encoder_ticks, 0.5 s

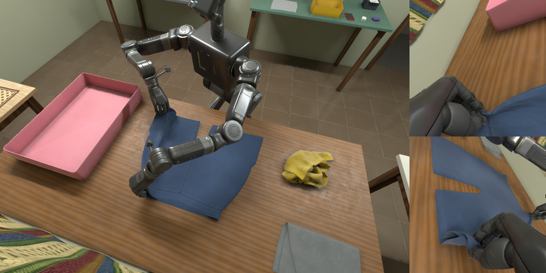R joints 83 41 -71 121 84 -67 -1, 402 -37 80, 0 -1 -100, 21 98 -1, 0, tips 16 42 125, 23 58 126, 4 57 126, -13 52 122, -28 52 109. L joints 83 26 -56 51 65 -63 -5, 731 222 49, 0 0 -100, -92 38 0, 0, tips 15 -37 124, 21 -50 125, 4 -47 124, -12 -47 122, -28 -49 109. Torso joints 185. Base. Camera 775 612 870, -42 -39 -82, -70 71 2
2988,2514,1245,3424,2998,1287,2040,0,16,42,125,23,58,126,4,57,126,-13,52,122,-28,52,109,2990,2346,1407,2632,2785,1329,1994,0,15,-37,124,21,-50,125,4,-47,124,-12,-47,122,-28,-49,109,185,0,0,2048

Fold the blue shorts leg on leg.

3061,2424,1251,3429,2995,1227,2147,0,22,85,96,19,33,114,5,42,119,-13,51,122,-28,52,109,2989,2387,1433,2674,2809,1316,1989,0,22,-80,99,18,-23,111,5,-37,119,-12,-48,122,-28,-49,109,185,0,0,2048
